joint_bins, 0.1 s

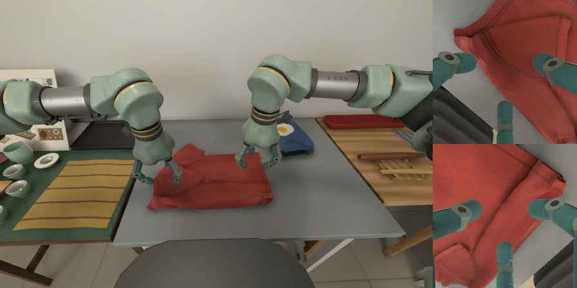R joints 104 32 -92 112 -116 109 44, 454 -120 114, 5 0 -100, -100 0 -5, 52, tips 0 -34 147, 30 17 146, -29 17 147. L joints 101 36 -89 121 -117 111 45, 418 133 104, 5 -1 -100, 100 -6 5, 62, tips 0 39 147, 34 -20 147, -34 -19 147. Torso joints 243. Base. Camera 110 -2 486, 74 -2 -67, -3 -100 0

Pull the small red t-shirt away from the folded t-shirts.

127 121 126 116 126 125 124 93 128 128 128 128 128 128 128 128 128 126 126 127 125 125 125 125 126 128 129 128 129 127 128 128 128 128 128 128 128 128
